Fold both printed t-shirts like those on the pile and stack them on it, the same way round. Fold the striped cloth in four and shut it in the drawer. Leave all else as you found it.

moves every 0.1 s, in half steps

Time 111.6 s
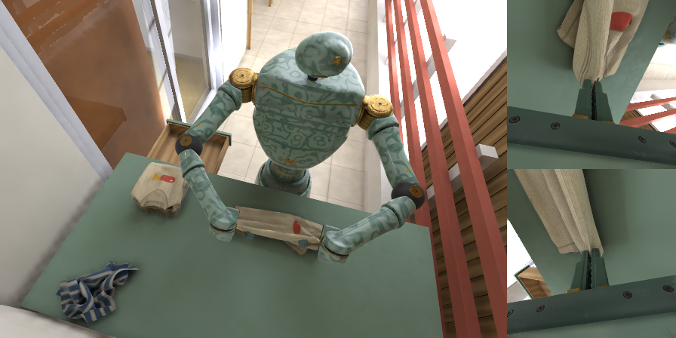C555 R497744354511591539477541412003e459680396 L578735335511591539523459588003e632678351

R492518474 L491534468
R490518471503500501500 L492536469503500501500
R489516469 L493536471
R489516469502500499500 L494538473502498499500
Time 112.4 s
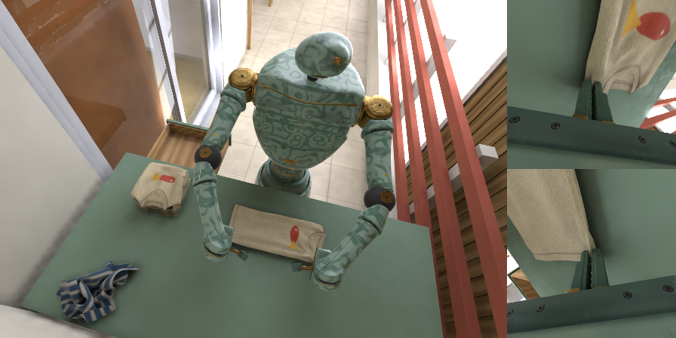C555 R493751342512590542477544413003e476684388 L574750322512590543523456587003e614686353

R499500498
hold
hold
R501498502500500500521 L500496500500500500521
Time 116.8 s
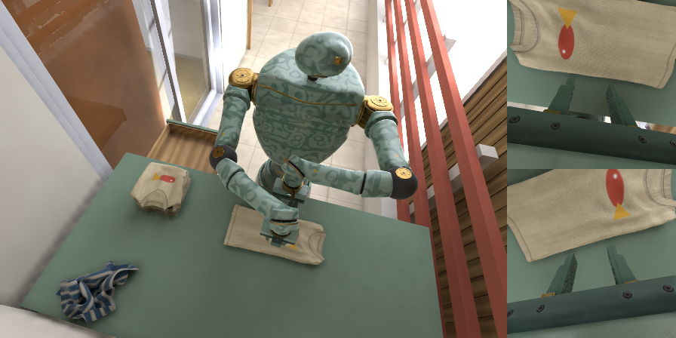C555 R535725332503599511596500473046e489678383 L545725363498599490404501527046e614656350

L498498504500496500500
hold
hold
R500518500 L498518501
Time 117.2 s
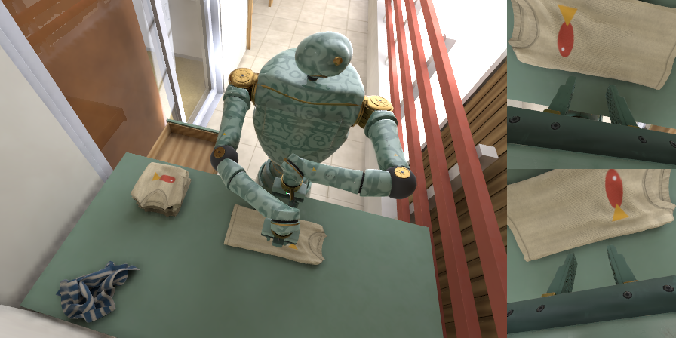C555 R536725332503599511596500474046e490678382 L544724364498599490403501525046e614656350

R500542500500498500500 L498540501e496538498
R501562502 L498560501500498500500
R501572502498498501500 L498572501
R501578502498498501500 L498576501
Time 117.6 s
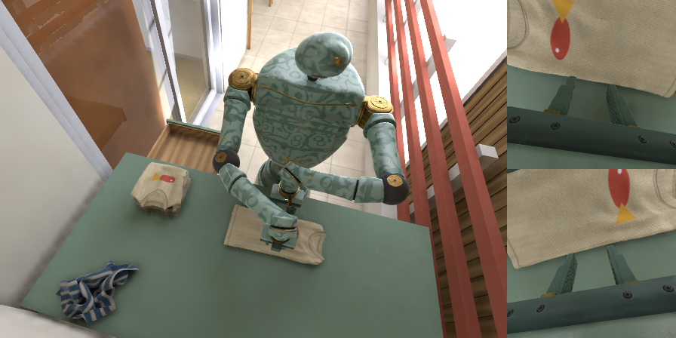C555 R536735332503599511597500475046e491685384 L544734364498600490403501524046e612665349

R501576502499498498500 L499574503498498501500
R501562502499498498500 L501562502
R501544502 L498544501
R501528502 L500528500
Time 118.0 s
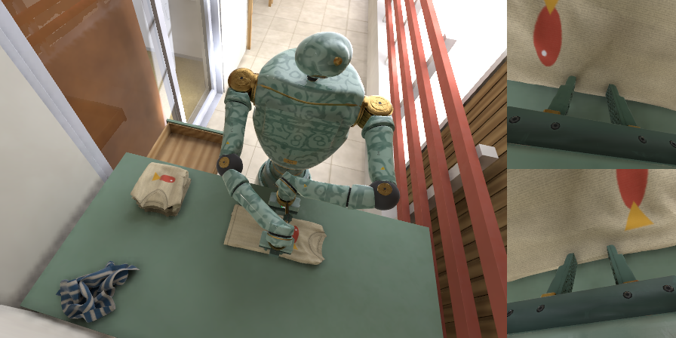C555 R536750332503599511597500476046e494692386 L544749364498599490403501523046e611675350

R501520502 L501518502
R500514500 L501514502
R500510500 L500512500
R500506500
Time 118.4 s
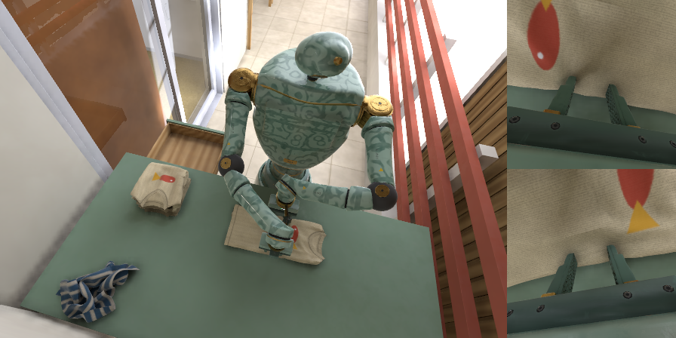C555 R536754332503599510597500476046e495694387 L544753364498599490403500524046e611677351

hold
hold
L500504500
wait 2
R500502500500500500493 L500504500500498500493
hold
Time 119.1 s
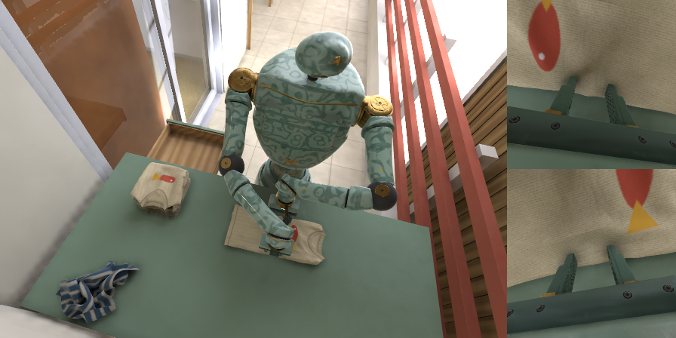C555 R536754332503599510597500476046e495694387 L544753364498599490403500523044e611677351

R500504500500500500493 L500504500502500499493
hold
R498502501500500500493 L503504501500500500493
hold
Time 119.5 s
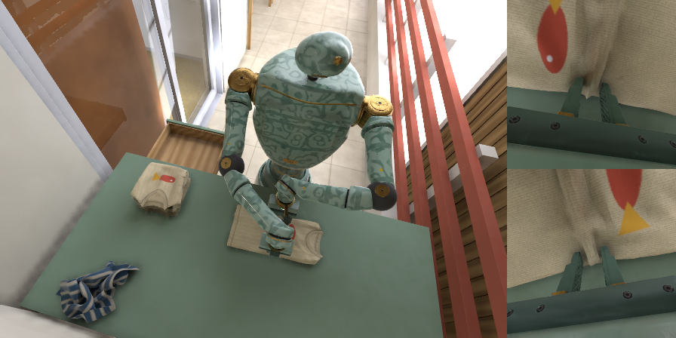C555 R536754332503599510597500476028e495694387 L543753364498599490403500523026e611677351

R498504501501500502493 L502504499499500498493
hold
R498502501500500500493 L501504502500500500493
hold
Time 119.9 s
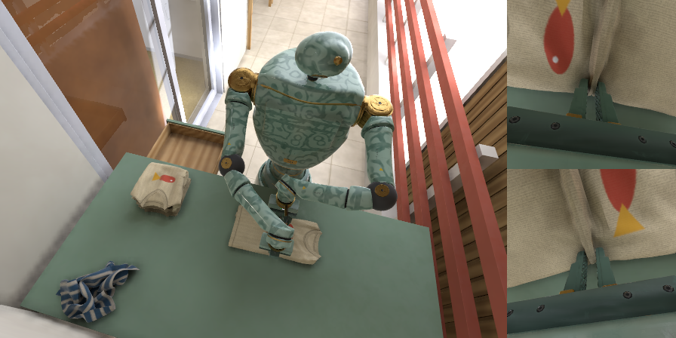C555 R536754332502599510597500477014e495694387 L544753364498599489403500523013e611677351

R500504500500500500494 L501504502502500499495
hold
R499502503500500500497 L500504500500500500497
hold
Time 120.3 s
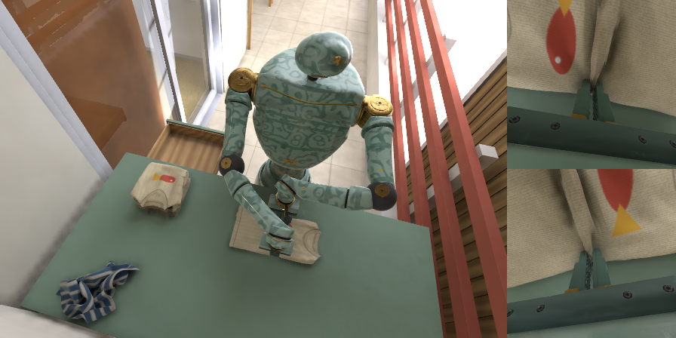C555 R536754332502599510597500477006e495694387 L543753364498599490403500523006e611677351

R500504500
hold
R498504501502500499497 L503504501500502500497
hold
